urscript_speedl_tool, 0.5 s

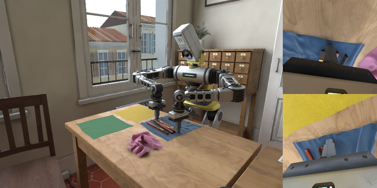R 102 451 1129, 0 100 0, 84 0 54, 0. L 205 452 929, 0 100 0, -84 0 -55, 0. Base. Camera 1210, 0 24 97, 100 1 0

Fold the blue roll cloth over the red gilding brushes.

speedl(in_tool([0.017, -0.005, -0.019, 0.00, 0.00, -0.10]), a=5) # right
rq_move(220) # right
speedl(in_tool([0.017, 0.004, -0.020, 0.00, 0.00, 0.10]), a=5) # left
rq_move(220) # left
set_base([0.000, 0.000, 0.000])
